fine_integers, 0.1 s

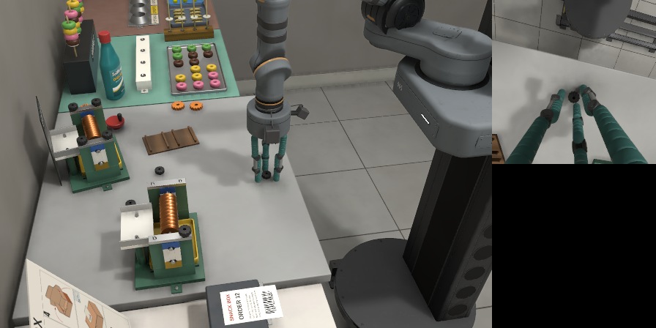R 449 -53 16, 0 0 -100, -83 56 0, 37. Base. Camera 649 866 821, -12 -76 -64, -99 16 0
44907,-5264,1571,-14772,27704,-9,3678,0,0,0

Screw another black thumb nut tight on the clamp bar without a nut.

44892,-5269,1580,-14768,27707,-9,1944,0,2,0
